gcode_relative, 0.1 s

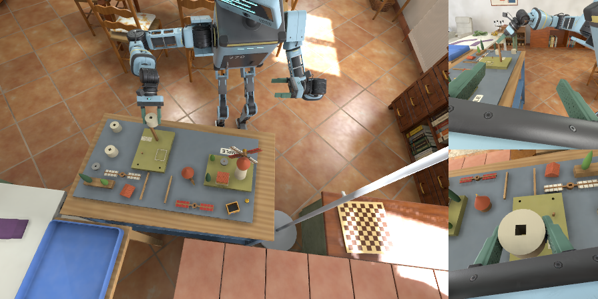R 519 -538 980, 77 -9 -63, -12 -99 0, 58. L 449 72 1061, -15 -99 -7, -96 17 -24, 110. Base. Camera 1145 -319 1862, -44 10 -89, 15 99 4

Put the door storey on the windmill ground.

T1 G91 G1 X4.1 Y-4.2 Z-2.6 A0.0 B0.0 C0.0 S48.1
